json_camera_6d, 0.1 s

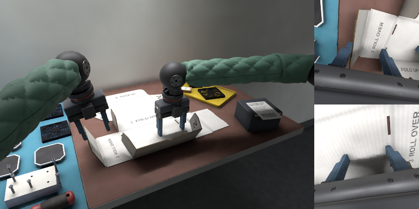R 51 89 805, 0 86 50, 90 -22 38, 80. L -185 80 677, 14 82 56, 89 -35 29, 60. Base. Camera 1317, 0 -86 -50
{"right": {"position": [0.051, 0.089, 0.805], "rotation": [-0.436, -0.454, 0.777, 0.900, -0.221, 0.376], "gripper": 0.080}, "left": {"position": [-0.185, 0.080, 0.677], "rotation": [-0.436, -0.454, 0.777, 0.889, -0.350, 0.295], "gripper": 0.060}, "base": [0.000, 0.000, 0.000]}

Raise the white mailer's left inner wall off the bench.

{"right": {"position": [0.051, 0.095, 0.808], "rotation": [-0.436, -0.450, 0.779, 0.900, -0.217, 0.378], "gripper": 0.080}, "left": {"position": [-0.176, 0.082, 0.682], "rotation": [-0.432, -0.454, 0.779, 0.886, -0.377, 0.271], "gripper": 0.060}, "base": [0.000, 0.000, 0.000]}
